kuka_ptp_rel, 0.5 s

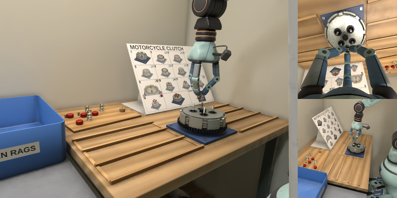R joints -5 -10 128 0 51 -53, 299 27 129, 0 1 -100, 54 84 1, 11, tips 0 -13 146, 12 7 146, -12 7 146. Torso joints 166. Base. Camera -197 486 258, 85 -47 -24, -48 -88 4

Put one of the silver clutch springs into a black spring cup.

PTP_REL {A1 4.73, A2 -3.86, A3 5.10, A4 0.86, A5 -1.37, A6 -3.50}
GRIP(0.0)
